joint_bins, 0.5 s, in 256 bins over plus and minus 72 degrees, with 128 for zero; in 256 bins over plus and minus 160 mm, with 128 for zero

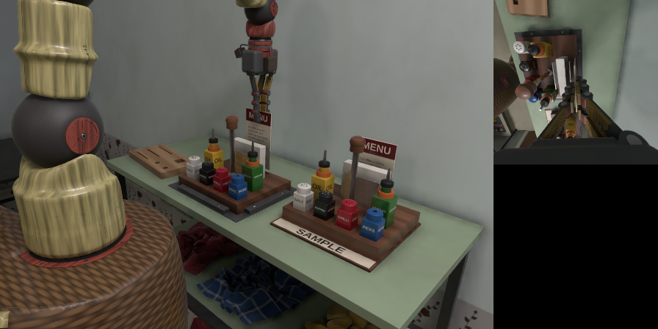R joints 2 9 29 85 0 57 101, 608 -16 195, 0 0 -100, 98 -22 0, 2. Torso joints 213. Base. Camera -282 -546 460, 78 50 -37, 54 -84 1

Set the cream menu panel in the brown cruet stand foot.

128 128 129 129 128 125 128 1 128 128 128 128
